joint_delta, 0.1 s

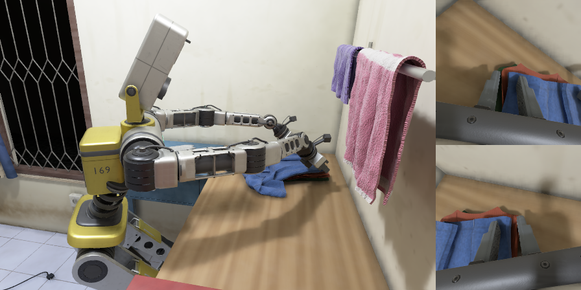R joints 88 -4 -98 34 -109 40 46, 733 25 63, 72 22 -66, 15 -97 -16, 26. L joints 83 28 -85 47 -88 36 10, 745 201 60, 71 -33 -63, -20 -94 27, 26. Torso joints 248. Base. Camera 69 -918 563, 22 91 -36, 97 -24 1

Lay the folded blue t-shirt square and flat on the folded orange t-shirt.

R508511500519498507508500 L505505502502502506498500 B500500500
